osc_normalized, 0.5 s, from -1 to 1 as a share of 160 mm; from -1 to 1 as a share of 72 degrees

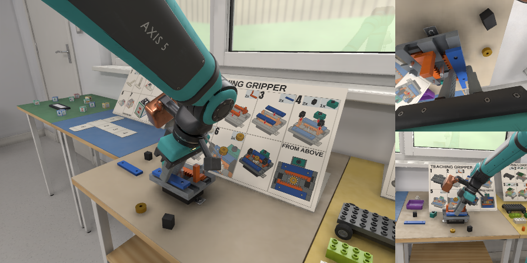R 520 -19 74, 22 42 -88, -89 47 0, 23. Camera 78 -177 351, 92 19 -35, 20 -98 -1

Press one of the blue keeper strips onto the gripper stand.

[0.005, 0.000, -0.005, 0.000, 0.000, 0.000, 1.00]
